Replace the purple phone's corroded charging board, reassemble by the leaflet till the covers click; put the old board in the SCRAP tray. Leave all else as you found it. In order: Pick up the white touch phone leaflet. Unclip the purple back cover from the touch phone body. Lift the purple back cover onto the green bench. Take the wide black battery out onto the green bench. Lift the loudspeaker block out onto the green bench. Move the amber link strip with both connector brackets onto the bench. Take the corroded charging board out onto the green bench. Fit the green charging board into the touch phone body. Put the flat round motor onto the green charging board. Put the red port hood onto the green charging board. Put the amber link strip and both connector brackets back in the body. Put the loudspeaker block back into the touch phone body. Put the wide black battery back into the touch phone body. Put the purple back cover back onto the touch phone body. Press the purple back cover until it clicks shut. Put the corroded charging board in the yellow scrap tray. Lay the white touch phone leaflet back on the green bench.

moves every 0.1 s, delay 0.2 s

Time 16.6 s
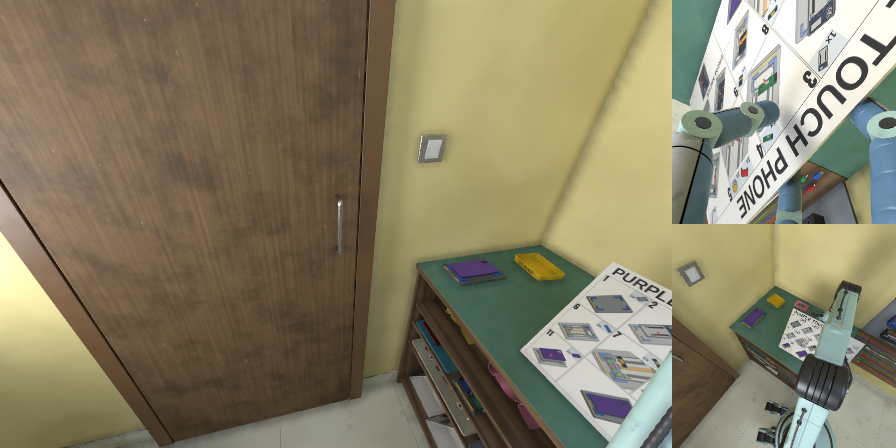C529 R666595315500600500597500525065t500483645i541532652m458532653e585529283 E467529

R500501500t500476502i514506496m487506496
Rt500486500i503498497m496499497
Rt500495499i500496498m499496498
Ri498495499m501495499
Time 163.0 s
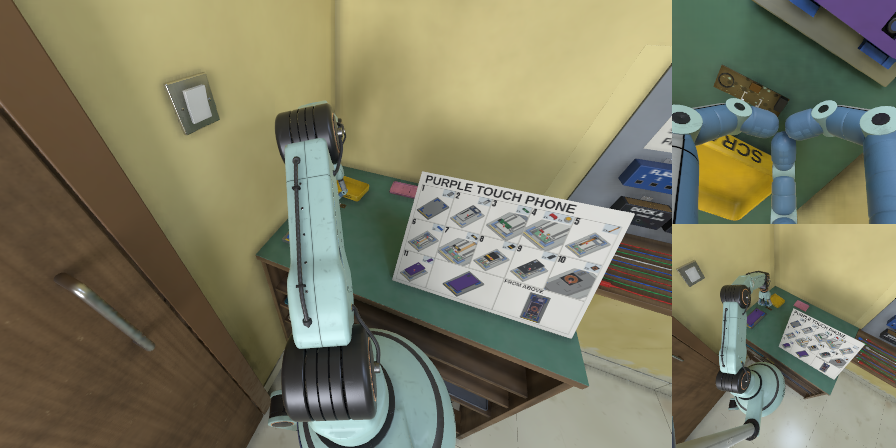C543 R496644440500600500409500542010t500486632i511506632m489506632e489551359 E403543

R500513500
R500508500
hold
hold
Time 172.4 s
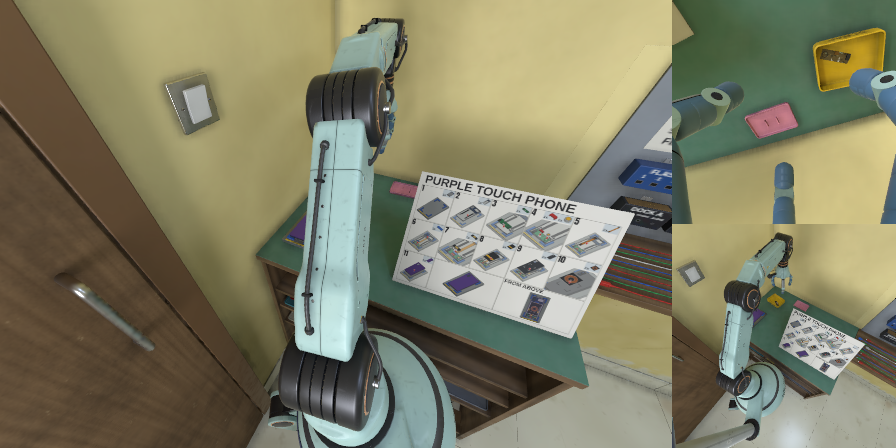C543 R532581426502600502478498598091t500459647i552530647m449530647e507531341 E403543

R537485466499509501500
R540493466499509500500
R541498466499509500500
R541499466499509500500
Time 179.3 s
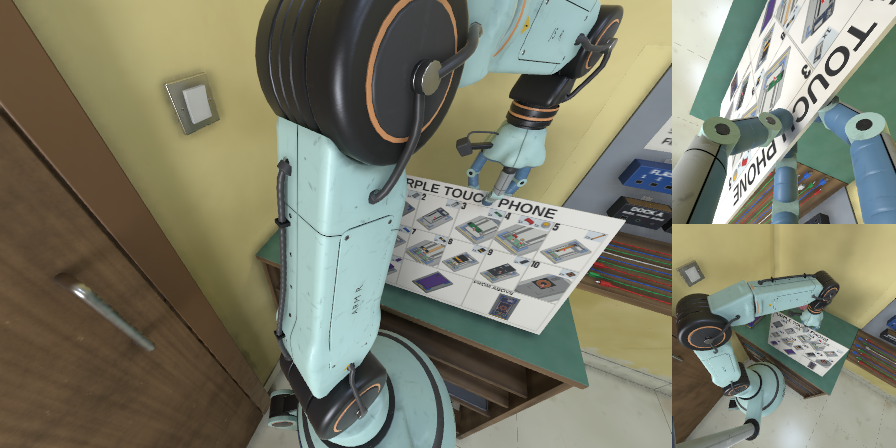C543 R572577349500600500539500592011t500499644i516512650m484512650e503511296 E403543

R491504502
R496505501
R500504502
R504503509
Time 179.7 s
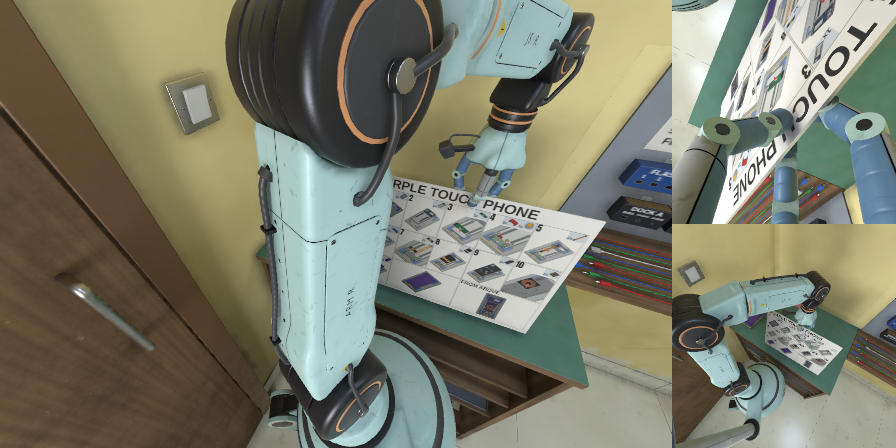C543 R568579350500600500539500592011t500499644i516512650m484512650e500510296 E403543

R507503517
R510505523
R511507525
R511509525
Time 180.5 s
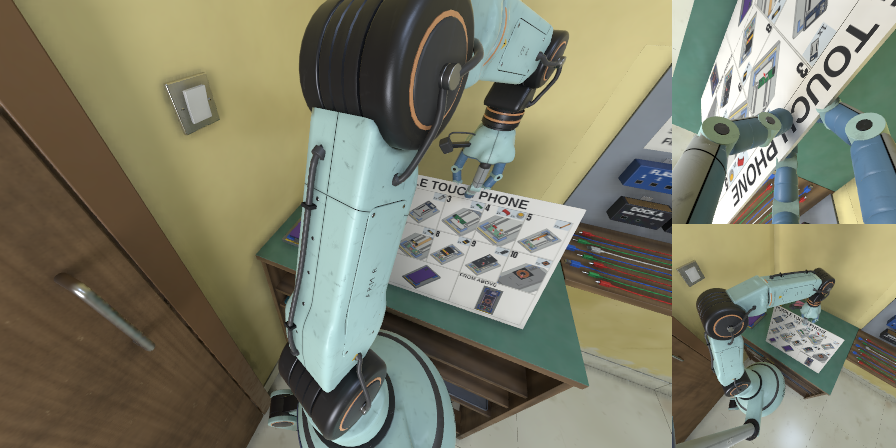C543 R575585367500600499539501592012t500499644i516513650m484513650e512514309 E403543

R503505508
R502502504
hold
R500500500
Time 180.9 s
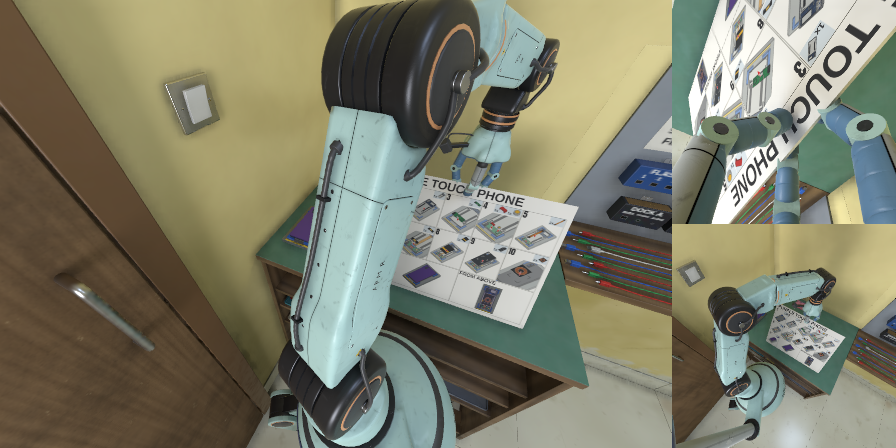C543 R576587371500600498539502592013t500499644i516514650m484513650e515516312 E403543

hold
Rt500495502i510506501m490506501
Rt500487500i515509502m484509502
Rt500489498i519510503m480511503
Rt500489498i521511502m479511502
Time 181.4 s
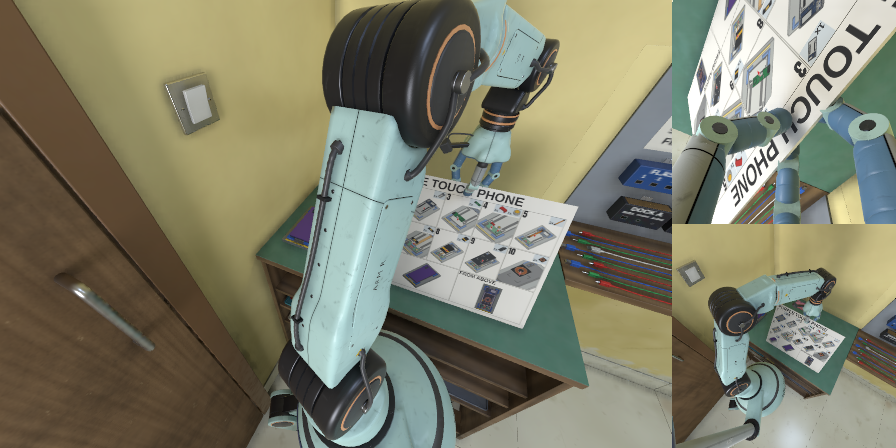C543 R576587371500600499539501592034t500491644i526520651m474520652e514515312 E403543

R500501500t500482502i515506499m485506499
Rt500478504i509502497m491502497
Rt500478503i509502496m491502496
Rt500486502i509503496m492503496
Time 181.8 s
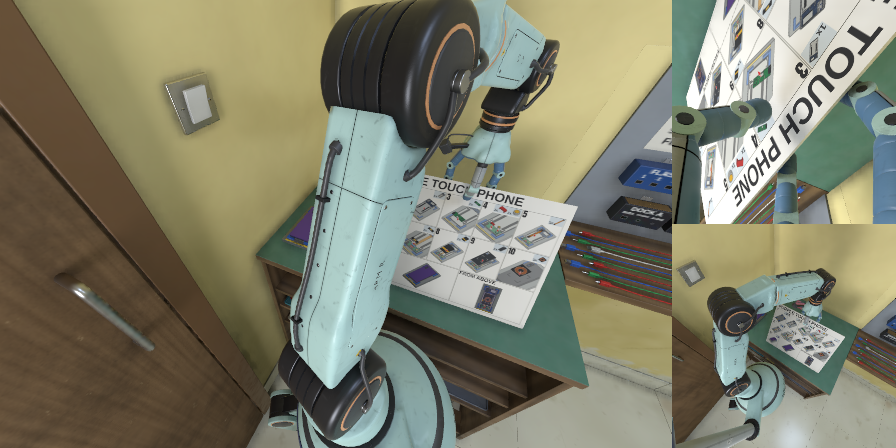C543 R576587371500600500539500592072t500469646i543527651m456527651e514515311 E403543

Ri508503497m493503497
Rm496502497
hold
Ri501500499m499500499
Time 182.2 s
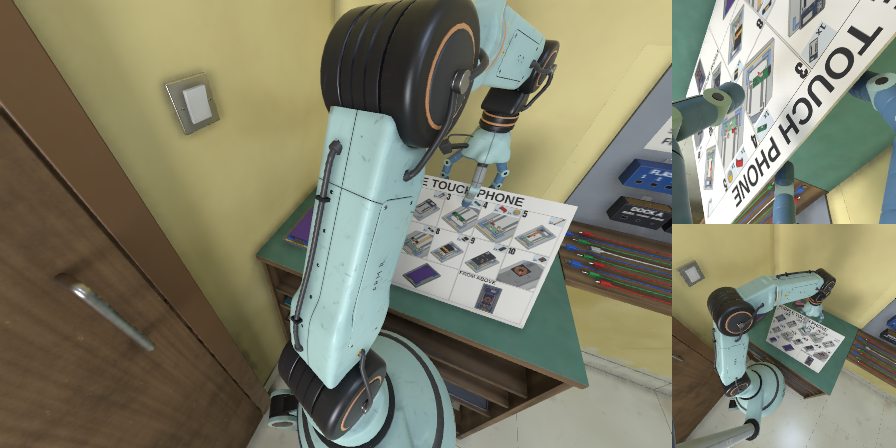C543 R576587371500600500539500592090t500459647i551530648m449530648e514515311 E403543

hold
R500499500
R500493500
R500486500
R500478500
R500471500
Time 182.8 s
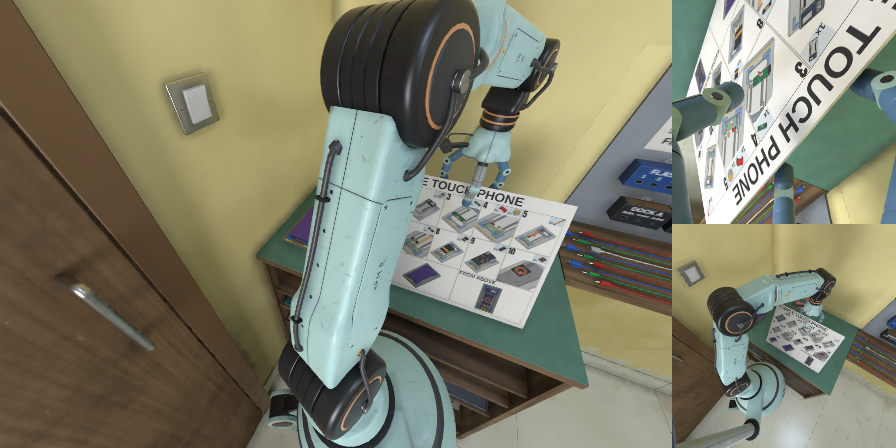C543 R576585371500600500539500592091t500459647i552530647m448530647e514515311 E403543

R500468500
R500469500
R500474500
R500481500
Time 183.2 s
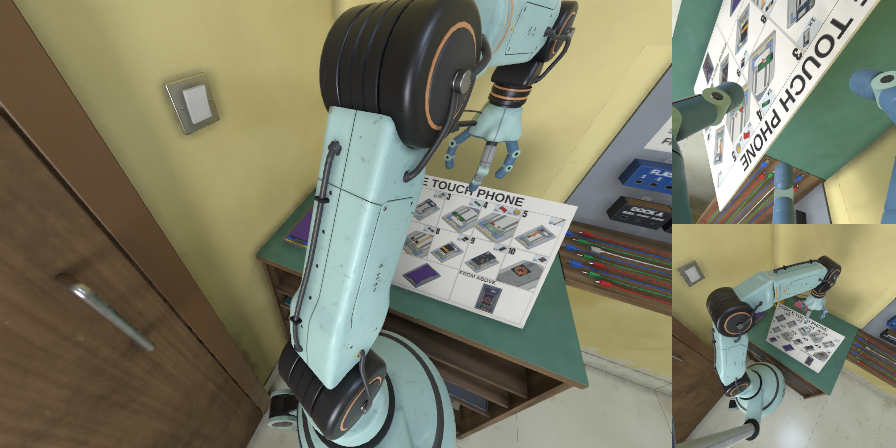C543 R576573371500600500539500592091t500459647i552530647m448530647e514515311 E403543

R500490500
hold
hold
hold
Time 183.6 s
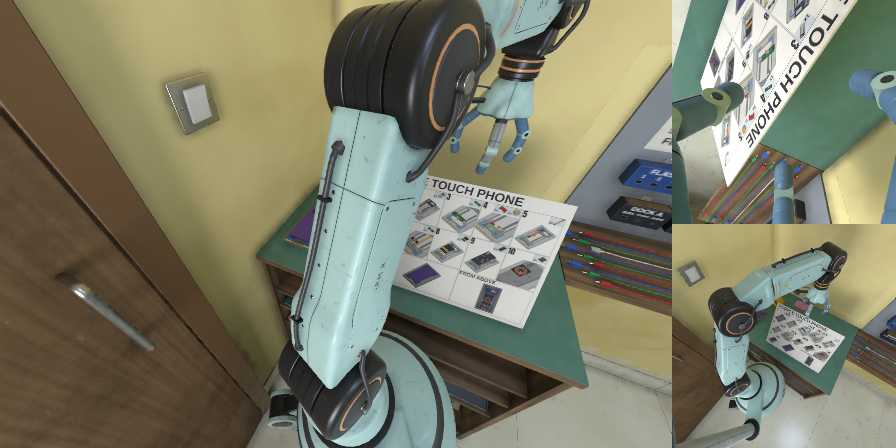C543 R576566371500600500539500592091t500459647i552530647m448530647e515515311 E403543

hold
hold
hold
hold
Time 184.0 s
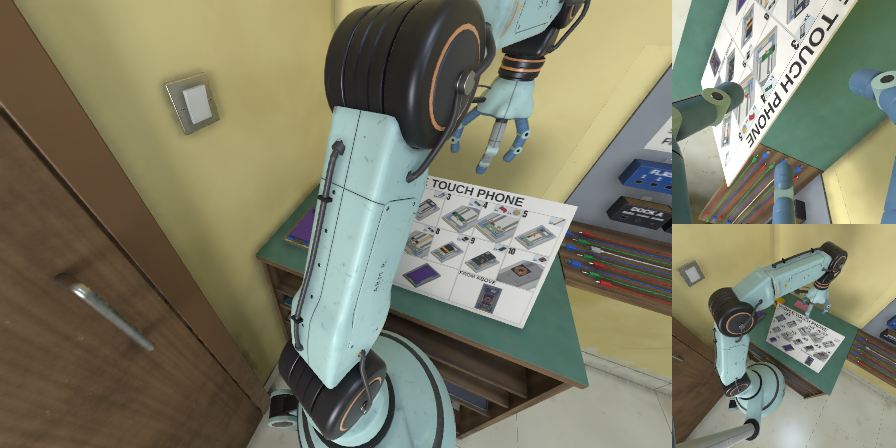C543 R576566371500600500539500592091t500459647i552530647m448530647e515515311 E403543

hold
hold
hold
hold
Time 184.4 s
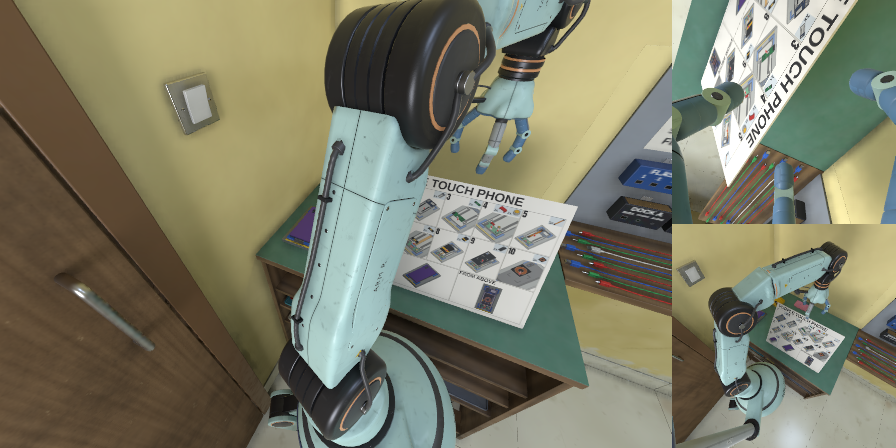C543 R576566371500600500539500592091t500459647i552530647m448530647e515515311 E403543

done
